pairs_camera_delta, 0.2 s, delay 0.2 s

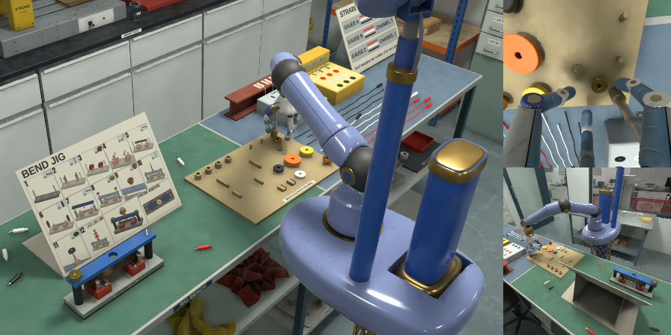R 114 -119 2191, -4 81 59, -24 -58 78, 59, tips 0 -29 146, 48 28 147, -24 14 146. Base. Camera 1218, 5 -81 -58

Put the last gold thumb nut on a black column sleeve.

position x=+0 y=+20 z=+13 rotation rx=-0.1 ry=-0.1 rz=-0.7 grip=-1 thumb thumb_x=+0 thumb_y=+0 thumb_z=+0 index index_x=+0 index_y=+0 index_z=+0 middle middle_x=+0 middle_y=+0 middle_z=+0
